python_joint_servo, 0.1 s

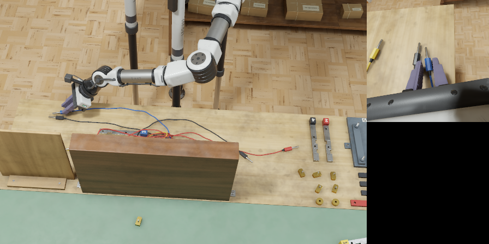R joints 62 84 107 87 124 34 -42, 4 -659 30, -43 -57 -70, -80 60 1, 20. Torso joints 679. Base. Camera 1041 -1205 1596, -36 43 -83, 74 67 3
arm.servo_j([1.077, 1.474, 1.860, 1.514, 2.170, 0.591, -0.740])
arm.gripper.move(0.020)
torso.move(0.679)
base.move(0.000, 0.000, 0.000)

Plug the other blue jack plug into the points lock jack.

arm.servo_j([1.079, 1.462, 1.863, 1.507, 2.183, 0.588, -0.743])
